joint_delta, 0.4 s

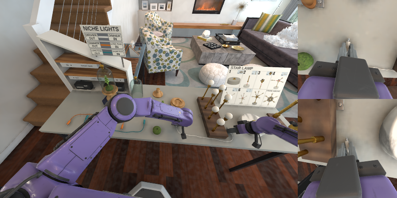R joints 110 73 38 85 -51 -45 -8, 527 -470 19, 31 22 -93, 28 -95 -13, 13. L joints 96 -17 50 64 -71 -61 101, 531 -128 16, 35 -1 -94, -2 -100 0, 12. Torso joints 758. Base. Camera 129 11 674, 68 9 -73, 14 -99 0

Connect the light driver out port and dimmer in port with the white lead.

R555553488542459457535487 L517511530537490470534488 B500500500
